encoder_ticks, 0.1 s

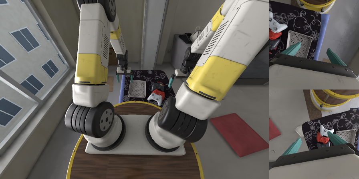R joints 24 19 0 128 -17 30 -11, 440 -327 335, 1 -1 -100, -2 100 -1, 110. L joints -14 42 -10 110 -5 29 10, 567 101 260, 0 0 -100, 0 100 0, 110. Camera -57 0 840, 67 1 -74, 2 -100 0
2319,2264,2046,3502,1854,2385,1928,110,1888,2526,1929,3304,1997,2378,2164,110

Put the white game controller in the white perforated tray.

2268,2290,2018,3535,1779,2305,1960,103,1927,2518,1932,3309,1990,2376,2132,110
